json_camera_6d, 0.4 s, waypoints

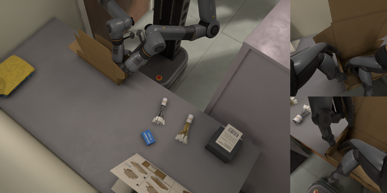R -91 -181 1336, 45 31 84, -44 89 -9, 69, tips 17 -13 122, 29 101 124, 6 44 75, -13 40 67. L -95 -154 1238, -36 11 93, 61 -72 32, 47, tips 17 -3 124, 27 -89 125, 6 -44 75, -13 -40 67. Base. Camera 1146, 1 -45 -89
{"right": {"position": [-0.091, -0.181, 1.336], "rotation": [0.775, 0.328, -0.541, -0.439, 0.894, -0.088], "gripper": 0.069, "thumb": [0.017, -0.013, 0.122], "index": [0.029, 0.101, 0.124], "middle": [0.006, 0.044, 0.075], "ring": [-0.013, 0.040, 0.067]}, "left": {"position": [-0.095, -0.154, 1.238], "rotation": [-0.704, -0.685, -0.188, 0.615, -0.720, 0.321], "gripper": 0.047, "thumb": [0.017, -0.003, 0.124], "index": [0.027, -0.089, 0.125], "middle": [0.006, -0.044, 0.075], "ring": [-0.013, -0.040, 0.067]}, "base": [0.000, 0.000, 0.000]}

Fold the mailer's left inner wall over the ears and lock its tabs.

{"right": {"position": [-0.089, -0.179, 1.344], "rotation": [0.772, 0.348, -0.532, -0.443, 0.895, -0.058], "gripper": 0.063, "thumb": [0.017, -0.013, 0.122], "index": [0.028, 0.090, 0.127], "middle": [0.006, 0.044, 0.075], "ring": [-0.013, 0.040, 0.067]}, "left": {"position": [-0.096, -0.144, 1.245], "rotation": [-0.761, -0.631, -0.148, 0.559, -0.754, 0.344], "gripper": 0.047, "thumb": [0.017, -0.003, 0.124], "index": [0.027, -0.089, 0.125], "middle": [0.006, -0.044, 0.075], "ring": [-0.013, -0.040, 0.067]}, "base": [0.000, 0.000, 0.000]}
